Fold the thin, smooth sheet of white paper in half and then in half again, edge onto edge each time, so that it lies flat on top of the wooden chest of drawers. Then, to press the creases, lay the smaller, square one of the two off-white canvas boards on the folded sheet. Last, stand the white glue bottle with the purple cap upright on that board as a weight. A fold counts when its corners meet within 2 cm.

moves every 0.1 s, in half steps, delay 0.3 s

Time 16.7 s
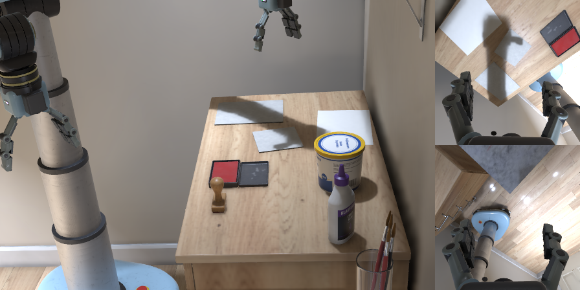C529 R406635497499600500422499437104e359603555 L527636628501600499423500437104e477595688

hold
R500502500 L500502500
R500512500e500512500 L500512500e500512500
R499524502e500526500 L500524500e500526500
R499536502e500540500 L498536501e499538502
R500546500e500544500 L498544501e499544502
R500556500e498546501 L500556500e496548499
R498550499e498544501 L500550500e497546497
R498542499e499542502 L500542500e500542500
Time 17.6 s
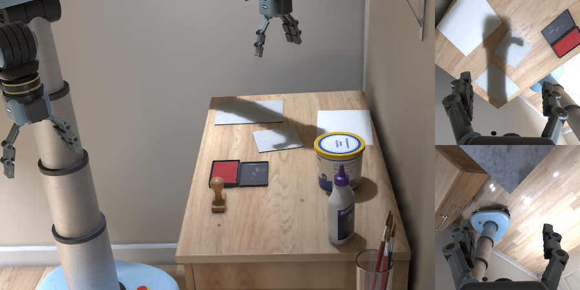C529 R406639497499600500422499437104e359608555 L527641628501600500423500437104e477600688

R500540500e500542500 L500538500e499540502
R499538502e500542500 L500538500e500540500
R499538502e500542500 L498540499e500542500
R500540500e500542500 L498542499e499542502
R500544500e500542500 L498542501e499542502
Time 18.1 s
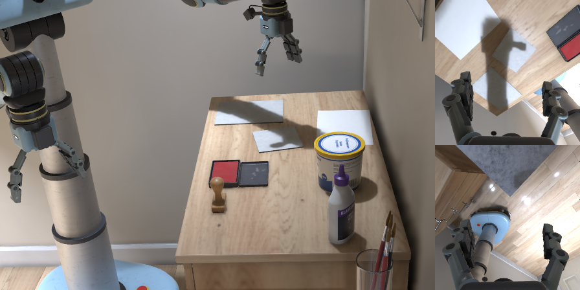C529 R406653497499600500422499437104e358620555 L527654628501600500423500437104e476612688

R500542500e500542500 L499540502e502540501
R499540502e500542500 L500540500e502540501
R499538502e500542500 L500540500e500542500
R498540499e500542500 L500540500e502542501
R498542499e501544498 L500540500e502542501
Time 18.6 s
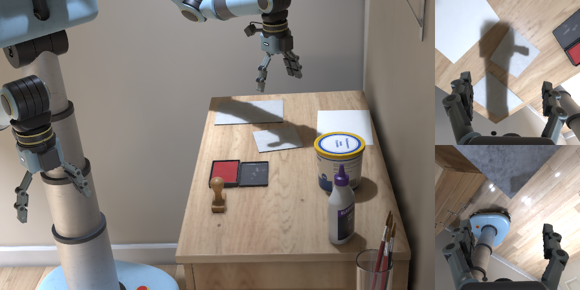C529 R406664497499600500422499437104e358631555 L527665628501600500423500437104e476623688

R500540500e501544498 L500538500e502542501
R500532500e502542499 L499532502e505538503
R500520500e503532497 L499520502e505528503
L500508500
hold
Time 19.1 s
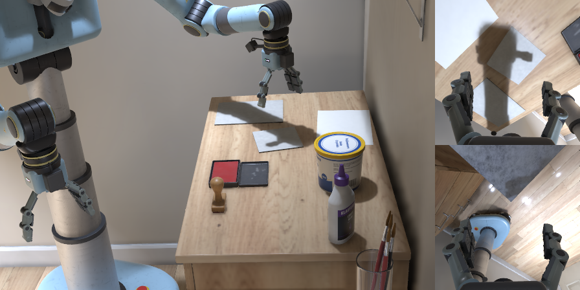C529 R406675497499600500422499437104e358642555 L527676628501600500423500437104e477634688

hold
hold
hold
L532486505500484500494
L566470510500468500488
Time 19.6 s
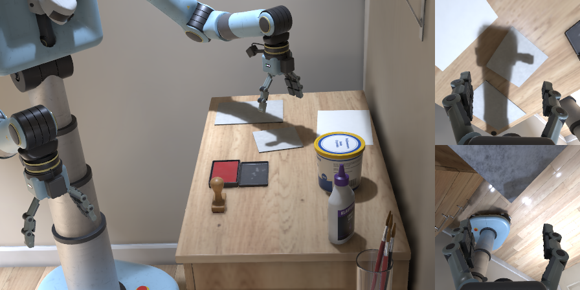C529 R406677497499600500422499437104e359646555 L527679628501600500423500437104e477637688

L584462510500462500500
L584464510500460500492
L584462510500460500500
L584460510501460498493
L584462510501460498500
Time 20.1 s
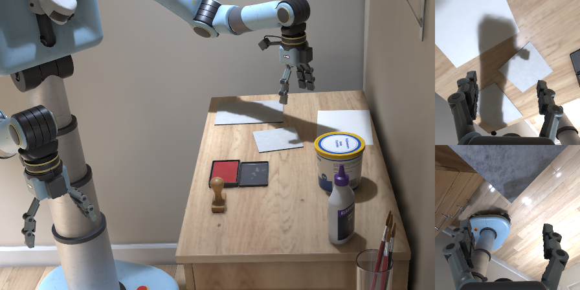C529 R406677497499600500422499437104e359646555 L541673629500600499438500422090e483633685

L582462510501460498494
L585462508502462499500
L578464509502464499500
L548476505501476498500
hold
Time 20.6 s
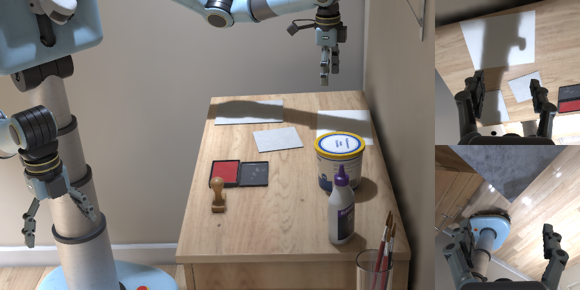C529 R406677497499600500422499437104e359646555 L563663632499600499470499405075e493623672

hold
hold
hold
R500508500e500510500 L500508500e501508498
R500522500e500524500 L500522500e501522498
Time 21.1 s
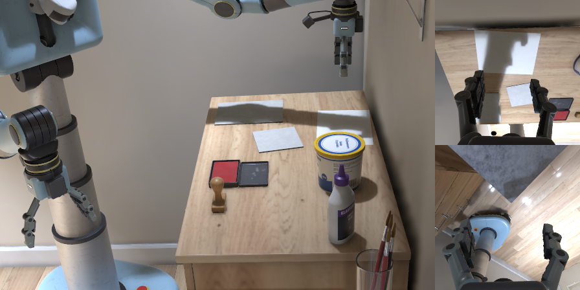C529 R406677497499600500422499437104e359646555 L571659633500600499483499401075e498614664

R500540500e500538500 L500538500e501538498
R500550500e498546501 L500550500e500546500
R500556500e497548503 L499556502e500548500
R499550502e498546501 L499548502e500546500
R498544501e499544502 L498540499e502544501
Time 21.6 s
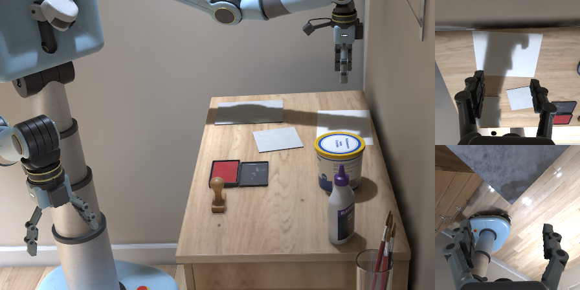C529 R406683497499600500422499437104e359651555 L571665633500600500483500401075e498618663

R498542501e500544500 L498536499e502542501
R498546501e500544500 L499540502e502544501
R498548501502500501500e500544500 L499540502e502544501
R498546501e501544498 L500538500e502544501
R498544501501500502500e502544499 L498534499e502544501
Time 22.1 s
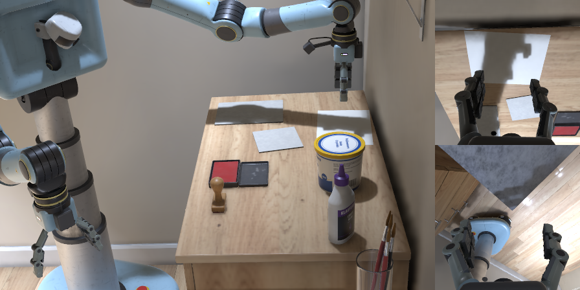C529 R406696497499600500422499437104e358663555 L571678633500600500483500401075e498630664

R499536502e504544499 L498528499e504542501
R499520502e502528499 Le504526501
L500502500
hold
hold
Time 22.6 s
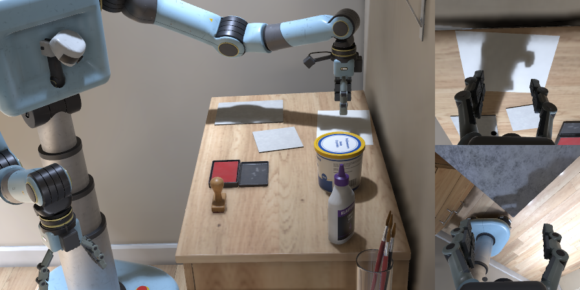C529 R405708498498600501422499437104e359674555 L571687633500600500483500401075e499642665

hold
L502542501
L504580501
L502580501
L500552500
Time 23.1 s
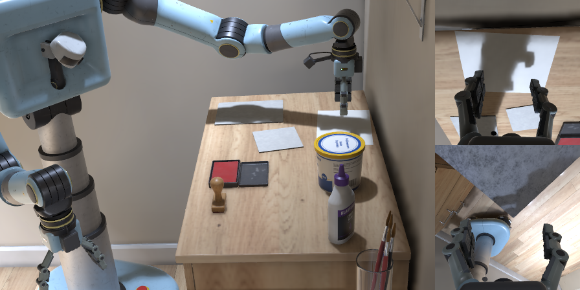C529 R405708498498600501422499437104e359676555 L571687633500600500483500401075e499643665

L498524501
hold
hold
hold
L500504500502500501490
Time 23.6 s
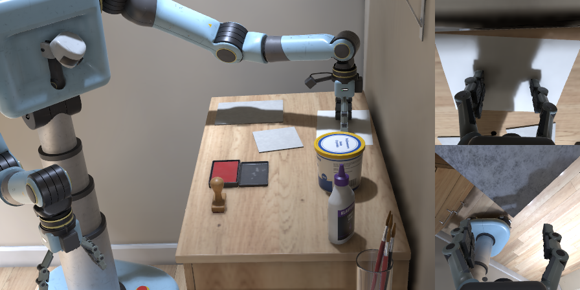C529 R405708498498600501422499437104e359676555 L572701633500600500483500401075e497646662

L500504500502500501490
L500504500500500500490
L499504504
hold
hold
hold
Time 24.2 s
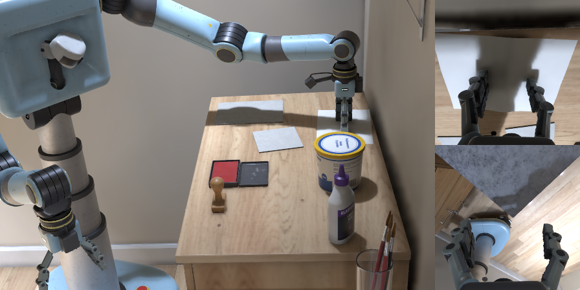C529 R405708497498600501422499437104e359676555 L572701633500600500483500401064e497645662

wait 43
L498504501501500502490
L498504501501500502490
L498504501500500500490
L499504502500500500490
L499506502500500500497
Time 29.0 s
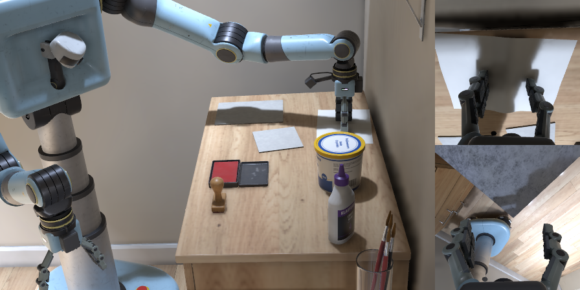C529 R405708498498600501422499437104e359676555 L572701633500600500483500401060e497645662

L498506499
L498500499501500502495
L498490499
L498476499500500500490
L500464500500500500490
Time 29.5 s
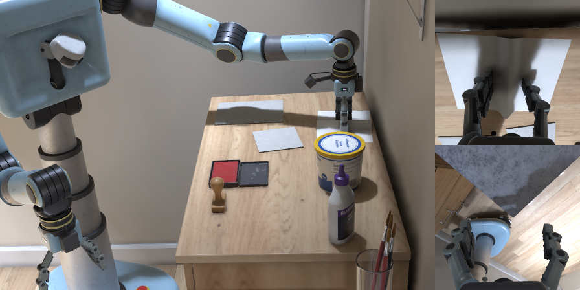C529 R405708498498600501422499437104e359676555 L572701633501600500483500401050e497646663

L499458502500500500490
L500456500500500500490
L499458502500500500490
L500462500500500500490
L500464500500500500491
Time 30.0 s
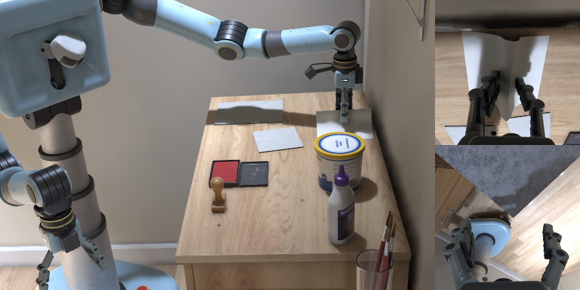C529 R405708498498600501422499437104e359676555 L572693633500600500483500401026e498644663

L500462500500500500494
L500468500
L498482499500500500495
hold
L499500502
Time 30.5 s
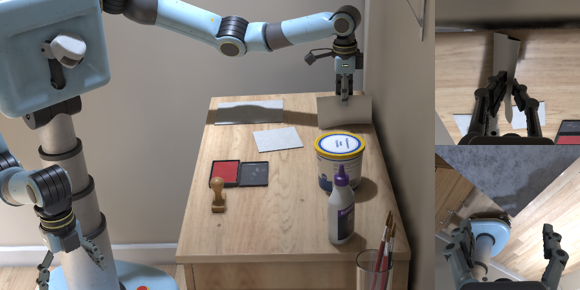C529 R405708498498600501422499437104e359676555 L572683633500600500483500401004e500642664

hold
hold
L498500501493488496500
L498502501488474491500
R499498502 L498502501485468486500
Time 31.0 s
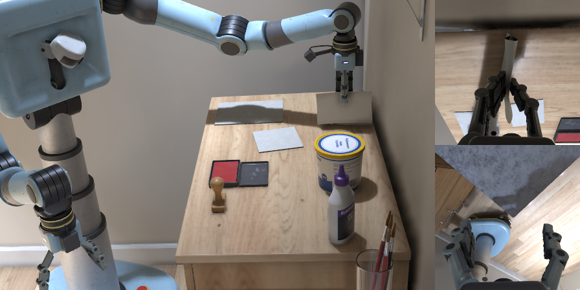C529 R405708498498600501422499437104e359676555 L572682633500600500483500401002e500641664

L496502501485468486500
L496500501485468488500
L495500503485468488500
L495500503485468488500
L496502501483470487500
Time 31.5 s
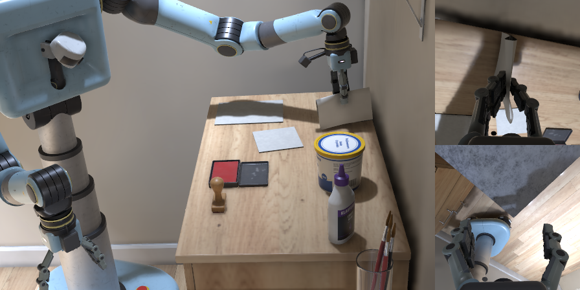C529 R405708498498600501422499437104e359676555 L571683633511599491506490401002e497645675

L498500501483470487500
L497500503485468488500
L497500503485468488500
L498502501485468488500
L497500503485470488500
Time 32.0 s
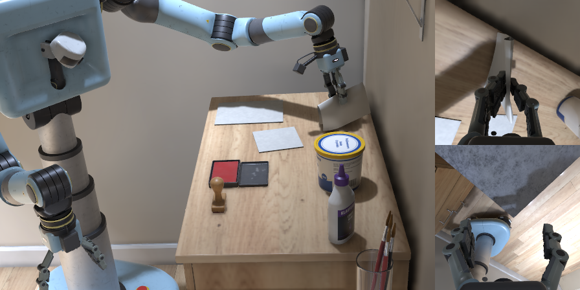C529 R405708498498600501422499437104e359676555 L570683634527595483532474409002e493646690

L497500503485470488500
L495500503485468488500
L495500503485468488500
L497500503485468486500
L497500503485470488500
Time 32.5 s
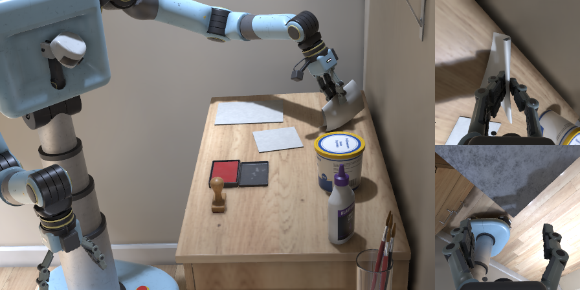C529 R405708498498600501422499437104e359676555 L570683634543588480552458425002e490644702

L495500503485470488500
L497498503485468488500
L497500503485468486500
L497500505485468486500
L495500505485468486500
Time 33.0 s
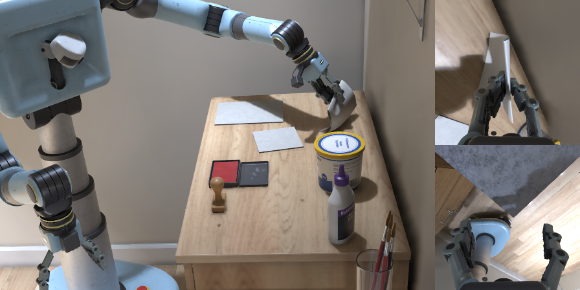C529 R405708498498600501422499437104e359676555 L569684635558579483564442449002e487642708

L495502505485468488500
L495504505485468486500
L493504504485468486500
L491506504485468486500
L489510503486472484500
